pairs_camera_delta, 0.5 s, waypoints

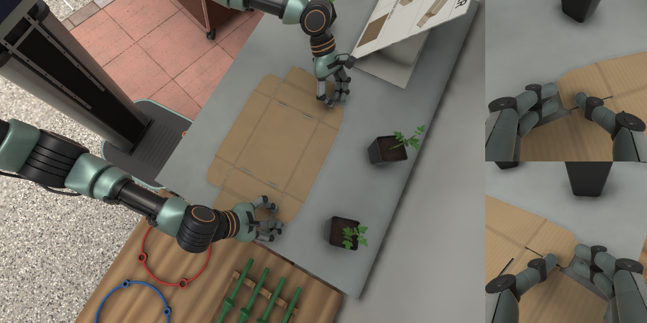R 84 146 644, 73 6 68, 6 99 -16, 20, tips 0 -20 145, 12 18 147, -12 17 146. L 273 -182 726, 41 72 56, -75 61 -24, 19, tips 0 19 145, 12 -18 146, -12 -17 145. Base. Camera 684, -1 -25 -97

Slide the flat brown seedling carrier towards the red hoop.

R: position x=-20 y=-1 z=+3 rotation rx=+0.4 ry=-0.9 rz=-0.8 grip=+1 thumb thumb_x=+0 thumb_y=+0 thumb_z=+0 index index_x=+0 index_y=+0 index_z=+0 middle middle_x=+0 middle_y=+3 middle_z=+2 | L: position x=-25 y=+7 z=+1 rotation rx=-0.1 ry=-0.4 rz=+1.6 grip=+1 thumb thumb_x=+0 thumb_y=+0 thumb_z=+0 index index_x=+0 index_y=+0 index_z=+0 middle middle_x=+0 middle_y=-2 middle_z=+1 | base forward=+0 left=+0 turn_left=+0.0
